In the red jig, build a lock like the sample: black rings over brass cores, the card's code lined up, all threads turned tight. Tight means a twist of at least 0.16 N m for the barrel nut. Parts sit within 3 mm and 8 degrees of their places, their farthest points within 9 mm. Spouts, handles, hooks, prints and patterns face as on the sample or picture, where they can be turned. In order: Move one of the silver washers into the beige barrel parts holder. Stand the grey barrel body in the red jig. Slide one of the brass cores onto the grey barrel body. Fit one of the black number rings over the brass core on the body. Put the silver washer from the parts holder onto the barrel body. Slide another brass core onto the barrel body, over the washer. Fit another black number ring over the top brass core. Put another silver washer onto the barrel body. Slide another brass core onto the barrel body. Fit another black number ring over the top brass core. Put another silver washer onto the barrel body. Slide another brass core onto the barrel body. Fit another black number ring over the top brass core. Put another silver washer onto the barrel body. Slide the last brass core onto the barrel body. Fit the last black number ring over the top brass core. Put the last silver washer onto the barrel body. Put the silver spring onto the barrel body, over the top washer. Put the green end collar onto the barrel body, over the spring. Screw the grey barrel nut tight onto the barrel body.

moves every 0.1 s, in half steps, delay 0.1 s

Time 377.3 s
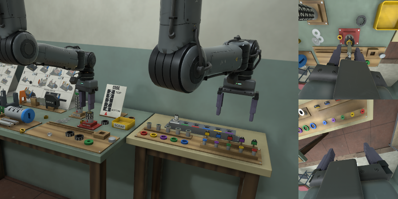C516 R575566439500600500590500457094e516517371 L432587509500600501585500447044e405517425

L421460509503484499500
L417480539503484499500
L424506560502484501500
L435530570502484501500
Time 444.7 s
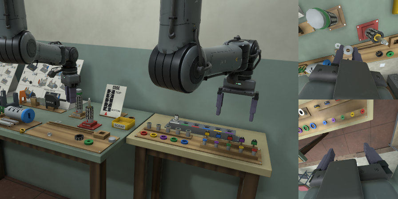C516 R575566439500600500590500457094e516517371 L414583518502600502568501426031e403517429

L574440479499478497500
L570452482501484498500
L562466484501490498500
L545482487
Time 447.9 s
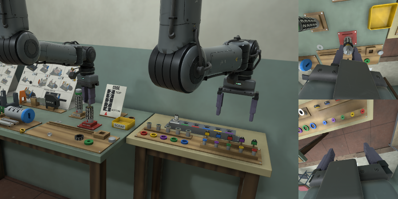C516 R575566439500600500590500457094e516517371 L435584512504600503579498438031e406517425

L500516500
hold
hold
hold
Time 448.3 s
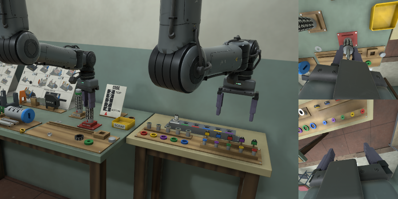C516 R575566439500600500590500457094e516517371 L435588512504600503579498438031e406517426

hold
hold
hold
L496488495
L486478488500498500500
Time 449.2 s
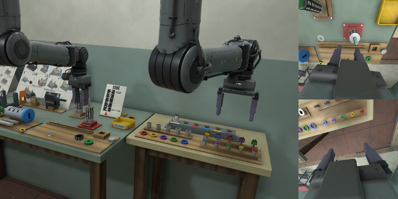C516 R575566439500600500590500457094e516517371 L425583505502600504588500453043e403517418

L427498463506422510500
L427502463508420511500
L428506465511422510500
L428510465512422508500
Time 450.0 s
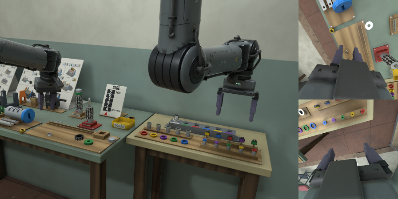C516 R575566439500600500590500457094e516517371 L393586489480598510574508567034e386512400

L430530475524426506500e547500475
L432538479522430505500
L439544487518446505500
L452548493513466505500
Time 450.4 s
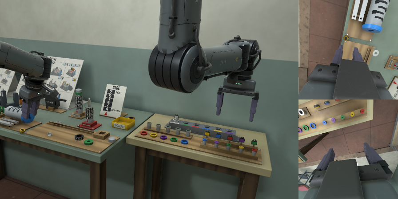C516 R575566439500600500590500457094e516517371 L377593484471595512527496596034e395512395

L470542498508482502500
L487530500
L496514503
L499506502
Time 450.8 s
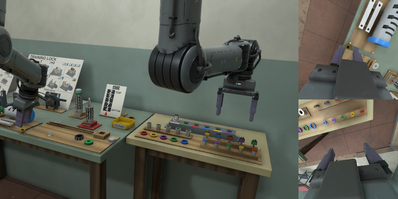C516 R575566439500600500590500457094e516517371 L371601483468594513516492598034e402513397

hold
hold
hold
L496508503
L494520504
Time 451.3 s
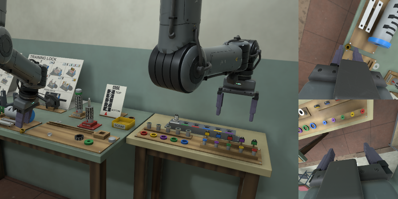C516 R575566439500600500590500457094e516517371 L371602484468594513516492598034e402513397

L491528504
L488530505
L489524503
L494516504
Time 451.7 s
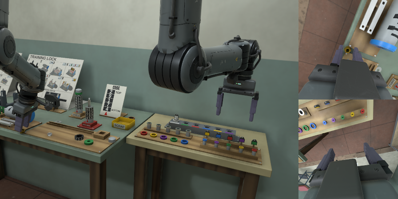C516 R575566439500600500590500457094e516517371 L369607485468594513516492598034e403514400

L497508501
hold
hold
L500500500498500499467
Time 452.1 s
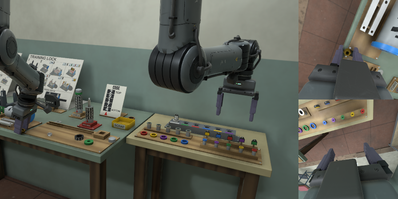C516 R575566439500600500590500457094e516517371 L368609485468594513516492598034e403514402

hold
L500500500
hold
hold
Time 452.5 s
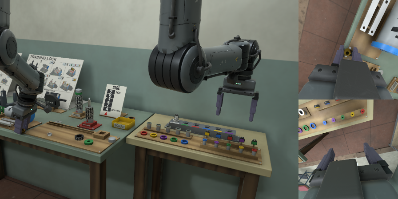C516 R575566439500600500590500457094e516517371 L368609485468594512516492598024e403515402

hold
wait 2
L505484498
L514466498
L532448503499502497500
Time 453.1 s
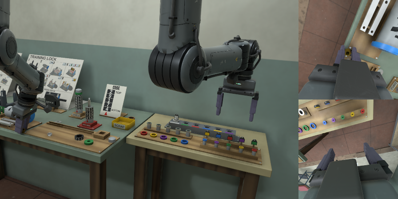C516 R575566439500600500590500457094e516517371 L369608485468594512516492598023e403514401

L551432510498504495500
L566430520494506490500e475498501
L574436527490508488500
L578442533490510488500
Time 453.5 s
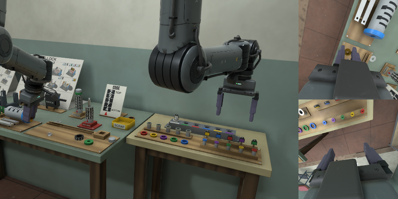C516 R575566439500600500590500457094e516517371 L380594487473596512519493598023e400513398

L582448537491510486500
L585452541492510485500
L584456543492512485500
L585460544492512485500
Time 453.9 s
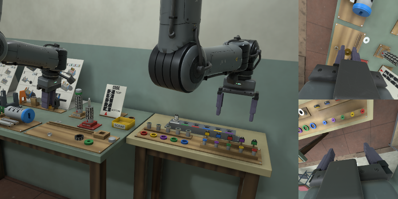C516 R575566439500600500590500457094e516517371 L397582495483598507526497597023e392515408

L587462545492510485500
L589466546492510485500
L587470545493510487500
L578478540496506491500
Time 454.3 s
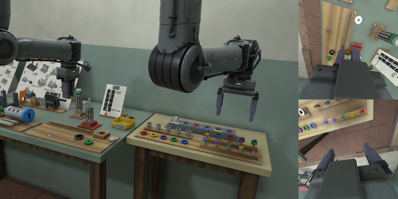C516 R575566439500600500590500457094e516517371 L417574504495600502534500594023e393516423

L566484534499504493500
L546492524
L528498515
L514500507500500500500
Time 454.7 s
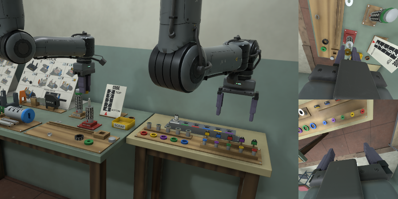C516 R575566439500600500590500457094e516517371 L431570512500600500537500593023e400516433

hold
hold
hold
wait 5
L502510501
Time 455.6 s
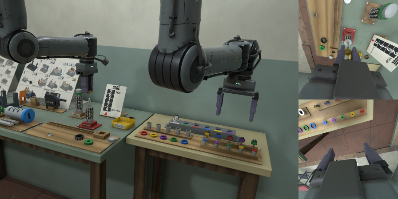C516 R575566439500600500590500457094e516517371 L433570513500600500537500593023e401516434

L502522501500502500500
L502526501
L500526500
L500520500
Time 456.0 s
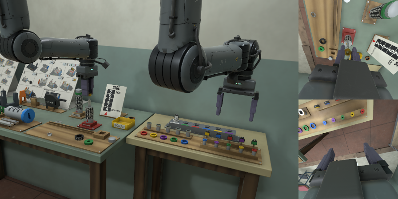C516 R575566439500600500590500457094e516517371 L434574513500600500538500593023e405516433

L500512500
L500508500
L500508500
L500506500
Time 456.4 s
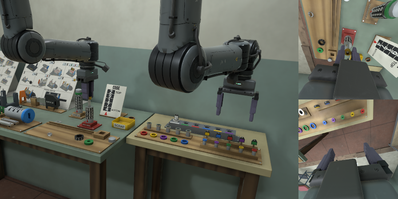C516 R575566439500600500590500457094e516517371 L434578513500600500538500592023e407516432

L500504500
L500504500
L500504500
hold
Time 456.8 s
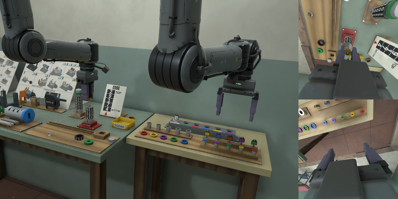C516 R575566439500600500590500457094e516517371 L434579513500600500538500593023e408516431

hold
L500516500
L500532500
L500534500
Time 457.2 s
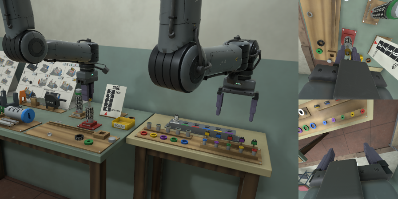C516 R575566439500600500590500457094e516517371 L433581513500600500538500593023e410516431

L500528500500500500510
L500516500500500500508
hold
L500500500
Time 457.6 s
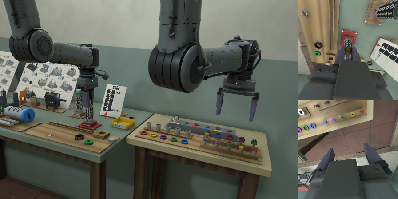C516 R575566439500600500590500457094e516517371 L434587513500600500538500592023e414516430

hold
hold
hold
hold
L500482500500500500514
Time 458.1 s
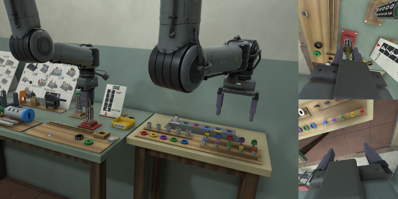C516 R575566439500600500590500457094e516517371 L434587513500600500538500593031e414516430

L500462500500502500500
L498446499500506500500
L499440493500512500500
L499456466500520500500
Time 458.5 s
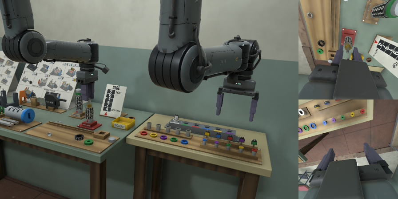C516 R575566439500600500590500457094e516517371 L434577512500600500541500591034e409516431

L500478435498528499500
L500504412498534499500
L501522406500538500500
L501538406500540500500
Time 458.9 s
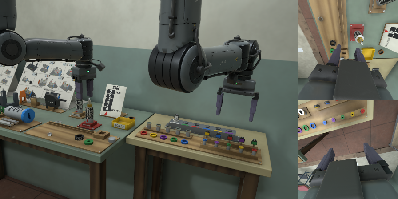C516 R575566439500600500590500457094e516517371 L433574498500600500561500579045e397517422

L500550412500540500500
L500564426500540500500
L501574440500538500500
L501576458500528500500
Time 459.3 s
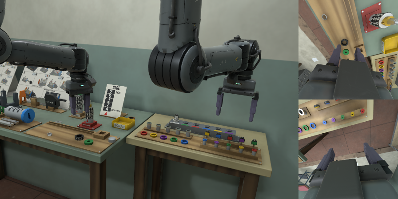C516 R575566439500600500590500457094e516517371 L434587479500600500582500557045e398514403

L498568477500518500500
L498550490500510500500
L499532497
L500516500
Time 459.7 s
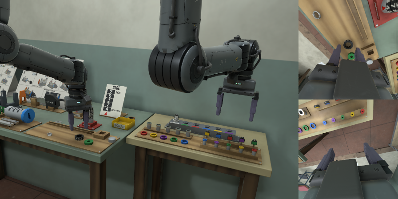C516 R575566439500600500590500457094e516517371 L433600474500600500589500546045e406513396

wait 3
L500500500
hold
hold
L500510500
L501522498
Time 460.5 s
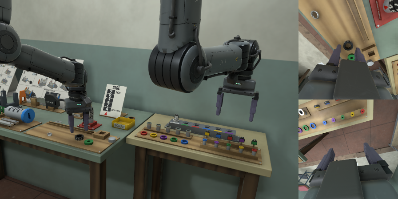C516 R575566439500600500590500457094e516517371 L434601474500600500589500546045e407513396

L503530499
L503532499e502504510
L500526500e494504508
L496518500e495502506
